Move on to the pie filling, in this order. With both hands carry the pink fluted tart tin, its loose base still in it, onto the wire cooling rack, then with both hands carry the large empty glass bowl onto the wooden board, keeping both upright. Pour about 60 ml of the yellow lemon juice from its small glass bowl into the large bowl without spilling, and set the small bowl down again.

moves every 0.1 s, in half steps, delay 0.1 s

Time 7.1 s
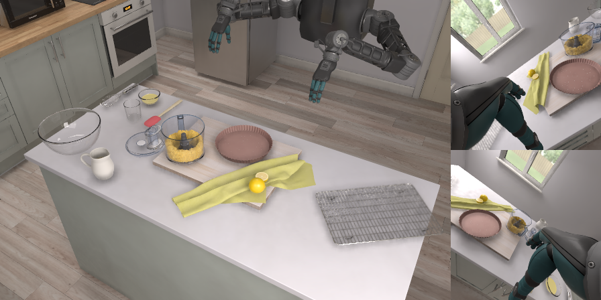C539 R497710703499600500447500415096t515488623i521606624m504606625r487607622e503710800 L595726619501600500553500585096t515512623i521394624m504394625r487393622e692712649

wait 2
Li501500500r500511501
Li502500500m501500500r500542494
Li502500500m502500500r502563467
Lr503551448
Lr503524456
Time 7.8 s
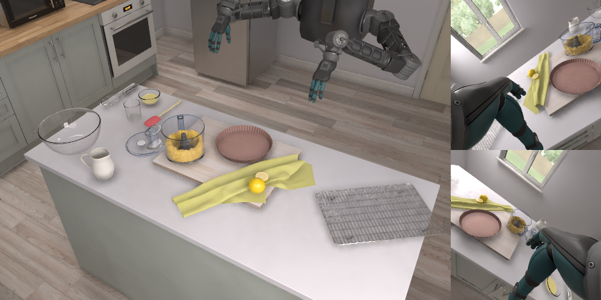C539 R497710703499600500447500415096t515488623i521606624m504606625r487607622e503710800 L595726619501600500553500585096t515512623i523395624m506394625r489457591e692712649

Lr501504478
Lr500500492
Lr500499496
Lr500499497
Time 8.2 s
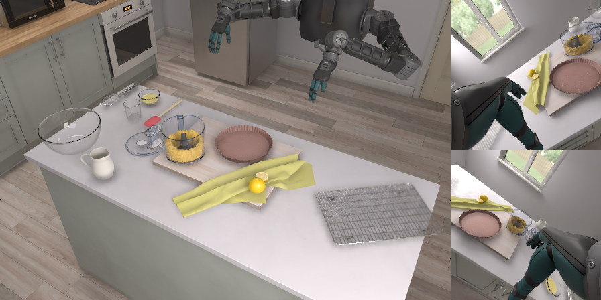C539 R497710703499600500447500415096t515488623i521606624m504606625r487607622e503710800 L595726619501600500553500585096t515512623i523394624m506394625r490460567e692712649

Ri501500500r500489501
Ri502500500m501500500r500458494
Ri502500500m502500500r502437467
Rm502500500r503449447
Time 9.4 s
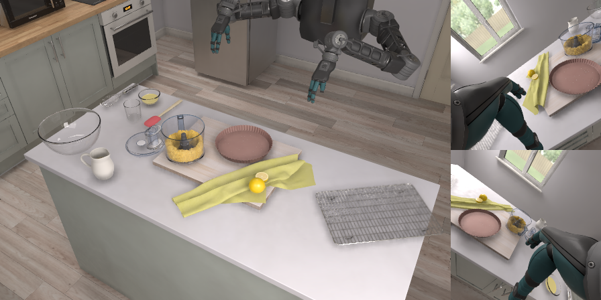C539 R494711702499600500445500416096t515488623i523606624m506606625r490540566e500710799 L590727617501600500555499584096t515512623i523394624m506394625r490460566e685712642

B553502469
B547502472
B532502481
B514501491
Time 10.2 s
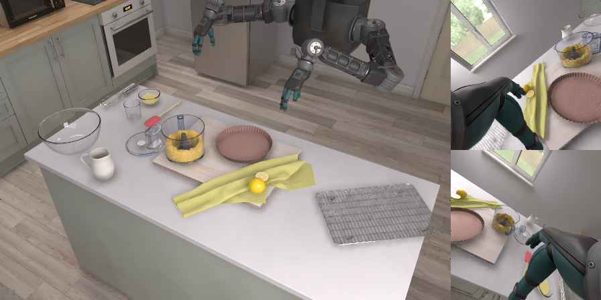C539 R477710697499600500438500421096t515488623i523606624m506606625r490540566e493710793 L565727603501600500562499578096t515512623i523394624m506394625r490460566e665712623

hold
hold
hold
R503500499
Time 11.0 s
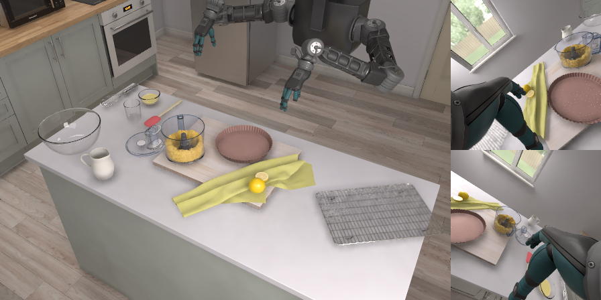C539 R479711695503600498439500420096t515488623i523606624m506606625r490540566e493710793 L565726603501600500562500578096t515512623i523394624m506394625r490460566e665712623

R535510472488492481500e501500504
R543512468485492476500e501506503
R552510465483490471500e501504503
R559508464481490464500e501504503
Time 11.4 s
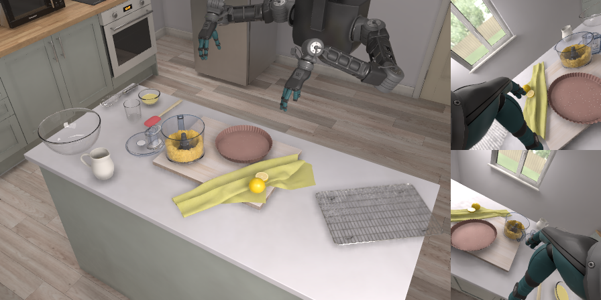C539 R488713688520597489445501416096t515488623i523606624m506606625r490540566e494711793 L565726603501600500562500578096t515512623i523394624m506394625r490460566e665712623

R565502461479490459500e501500509
R569496461476492453500e502502507
R573490462476494447500e502504507
R573484462476498441500e502508505
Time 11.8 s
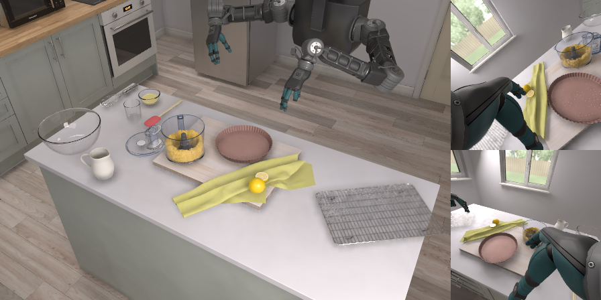C539 R501713681545587478451504413096t515488623i523606624m506606625r490540566e494711794 L565726603501600500562500578096t515512623i523394624m506394625r490460566e665712623

R568474463476500434500e502504507
R563464465478504429500e502504507
R552456467480508423500e502504507
R537450466481512417500e502508505
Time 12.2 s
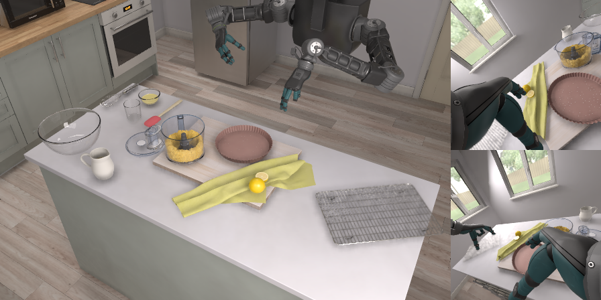C539 R516706673578554467454512412096t515488623i523606624m506606625r490540566e494712795 L565727603501600500562500578096t515512623i523394624m506394625r490460566e665712623

R518448468482518413500e503506510
R494448468488522409500e502502511
R473452469492526404500e503506510
R450460467493530400500e502508505
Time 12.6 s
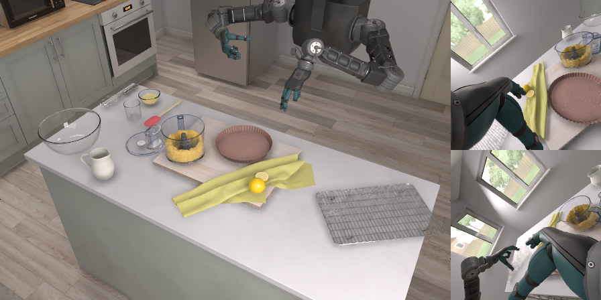C539 R519693666588497453456531416096t515488623i523606624m506606625r490540566e495713797 L565726603501600500562500578096t515512623i523394624m506394625r490460566e665712623

R434472466495532401500e502510501
R422478462498532404500e499506491
R420484457499532406500e498510476
R426488451500530411500e496512463
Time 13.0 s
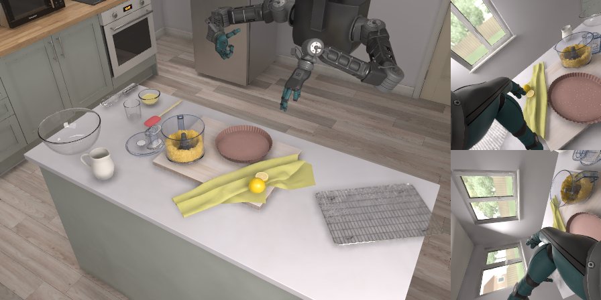C539 R502685657549440436471557424096t515488623i523606624m506606625r490540566e495715795 L565726603501600500562500578096t515512623i523394624m506394625r490460566e665712623

R435496445502526416500
R447502439505522419500e495510441
R459516435510520423500e497510435
R475534432516516425500e499506432
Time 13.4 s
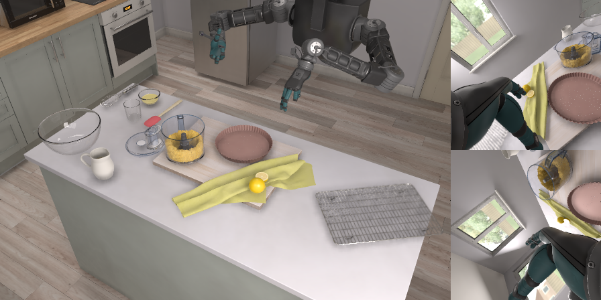C539 R489685645499428430495570428096t515488623i523606624m506606625r490540566e494717784 L565726603501600500562500578096t515512623i523394624m506394625r490460566e665712623

R490550433523512428500e501502432
R507560437529510430500e502498433
R525568441534506434500e505498438
R538576448538504435500e507496437
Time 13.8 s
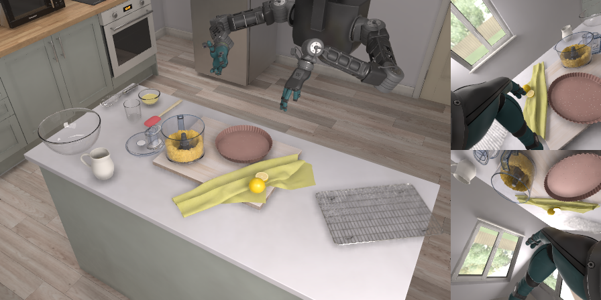C539 R488697632464451420527577441096t515488623i523606624m506606625r490540566e494718771 L565726603501600500562500578096t515512623i523394624m506394625r490460566e665712623

R537576460540506434500e508492441
R526574481542512428500e508494452
R502566505544520422500e507494462
R479558531543528420500e505500479
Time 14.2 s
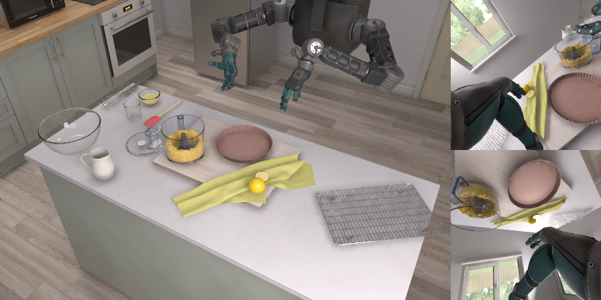C539 R492712627447491416555571457096t515488623i523606624m506606625r490540566e496717761 L565726603501600500562500578096t515512623i523394624m506394625r490460566e665712623

R464546549541534419500e503504491
R459538562536538422500e501504496
R465530568535538425500e501508503
R473520569533536431500e501504504
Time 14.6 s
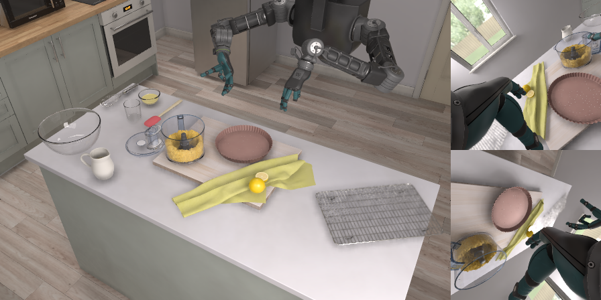C539 R484724639440550438580541456096t515488623i523606624m506606625r490540566e496718760 L565726603501600500562500578096t515512623i523394624m506394625r490460566e665712623

R484514569531530437500e500504500
R490508564529526442500e500504506
R496506560527522448500e500504506
R500498555524518456500e499500502
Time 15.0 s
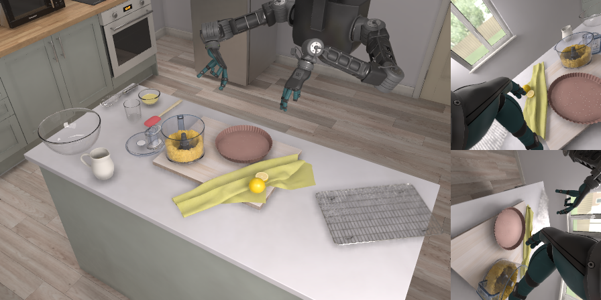C539 R483727653458582461582516446096t515488623i523606624m506606625r490540566e496718761 L565727603501600500562500578096t515512623i523394624m506394625r490460566e665712623

R504496550522514461500e501504503
R504494544518512466500e501504504
R504494536514510471500e501506503
R502494530512508479500
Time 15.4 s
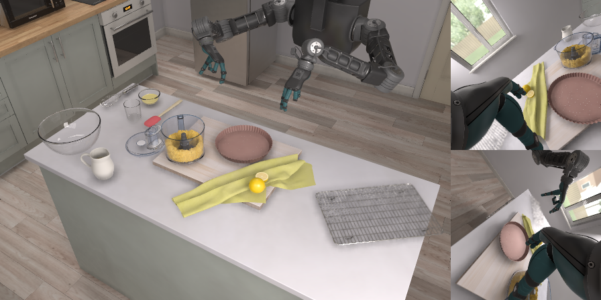C539 R484727662475593474580505441096t515488623i523606624m506606625r490540566e496719762 L565726603501600500562500578096t515512623i523394624m506394625r490460566e665712623

R503496522510504484500
R501496515508502490500
hold
hold
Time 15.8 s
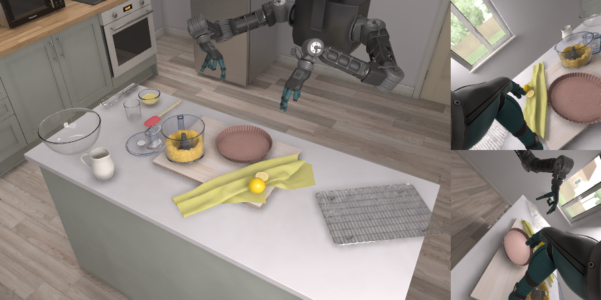C539 R485726666484597480579500438096t515488623i523606624m506606625r490540566e496719762 L565726603501600500562500578096t515512623i523394624m506394625r490460566e665712623

hold
hold
R501508492t500504501i500494501m500495500 L494506498498506499500t500496501i500506501m500505500
R501516479t500512501i500485501m500488500 L489516494498514499500t500488501i500515501m500512500
R500530464i501486501m500488500 L481530487496526501500i501514501m500512500
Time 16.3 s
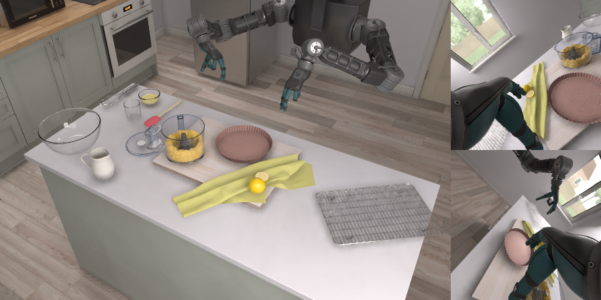C539 R485727665484597480579500438092t515493624i523598626m506601625r490540566e496719761 L564728603501600499565500576092t515507624i523402626m506399625r490460566e665713623

R498536453t500513500i501489500m500488500 L474538482494536500500t500487500i501511500m500512500
R502542448t500512500i500490500m500488500 L472542484492540499500t500488500i500510500m500512500
R503542448t500506500i500496500m500489500 L471540486492542499500t500494500i500504500m500511500
R506542453t500506500i500496500m500495500 L475540487494542500500t500494500i500504500m500505500
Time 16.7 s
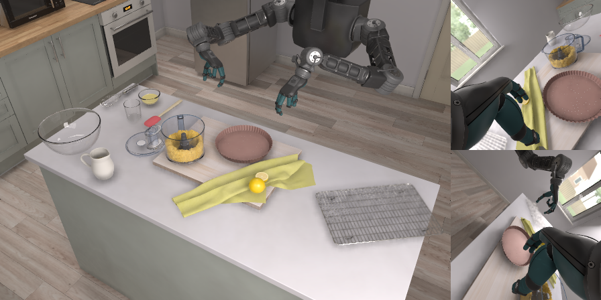C539 R485734656484597481579500439064t515507624i524585626m506587625r490540566e499721753 L560734600501600495581502559065t515493624i524415626m506413625r490460566e665716624

R506542458i500499500 L477542488494542500500i500501500
R509540463t500513499i499494499m500497499r500500498 L476538489494540500500t500487499i500506499m500503499r500500498
R512538466t500504500i500498500m500497500r500500499 L478538490492540499500t500496500i500502500m500503500r500501500
R513538470t500511499i500494499m500493499r500500498 L480536491491542501500t500489499i500506499m500507499r500500498
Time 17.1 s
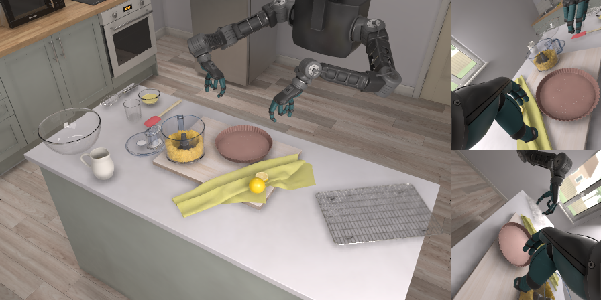C539 R486742648484597481579500438052t515515624i523581625m506582625r490540565e502723748 L555742597500600490594504534052t515485624i524419625m506418625r490460565e664719625

R514538473t500495500i500502500m500501500r500500501 L484538492491542501500t500505500i500498500m501499500r500500501
R517536476i500502500 L485536495494542500500
R516534478 L484536497494542500500m500496501
R514534477 L483534494494542500500
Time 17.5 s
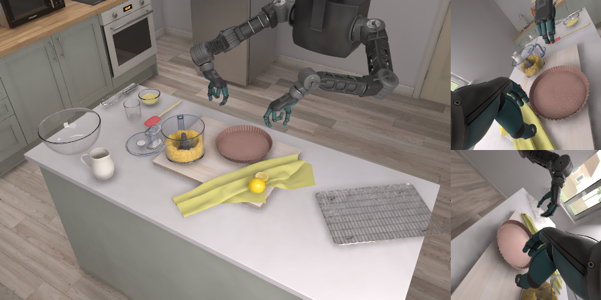C539 R489750642484597480579500438054t515513624i523582625m506582625r490540566e505725744 L551750596496599486600505505054t515487624i524418625m507418625r490460566e661722626

R515536476 L483536494492540499500
R515536476501502498500 L483534494492540499500
R515534476 L484534492492542499500
R512534472 L484534492492542499500
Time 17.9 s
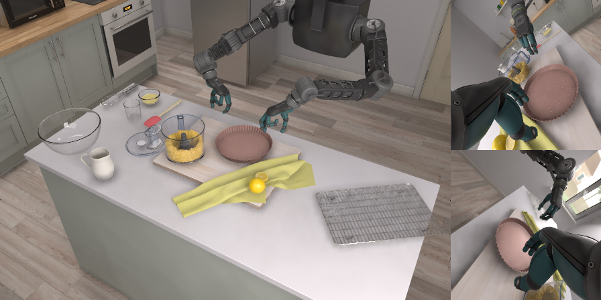C539 R492757638485597481578500438056t515511624i524582625m506582625r490540566e507727741 L548757594492598483597504477056t515489624i524418625m506417626r490460566e656724627

R512534472 L482534491492542499500
R510534472 L484534492492542499500
R510530472 L484532492494540500500
R506524477 L487526493494532500500
